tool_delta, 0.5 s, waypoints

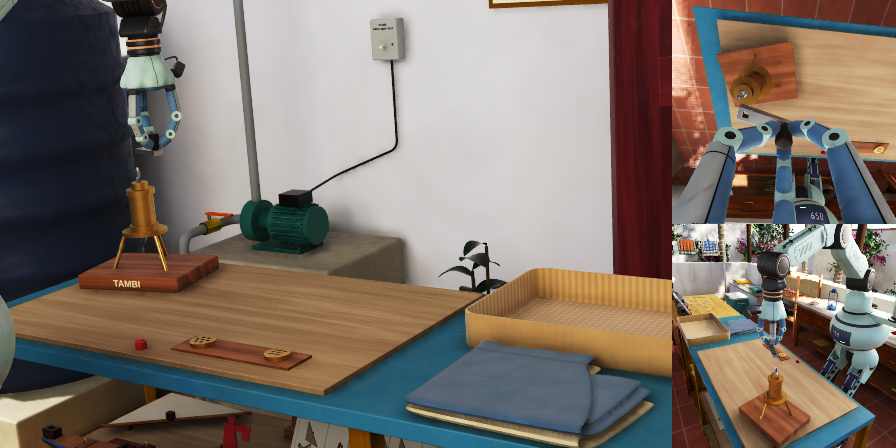R -344 280 1969, 0 100 -2, 50 -2 -87, 13, tips 0 -14 146, 12 7 146, -13 8 146. Base. Camera 1244, -2 23 97, 100 8 0

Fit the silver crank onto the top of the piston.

R492477514501500513499t500521488i473484479m528483479 B500500500
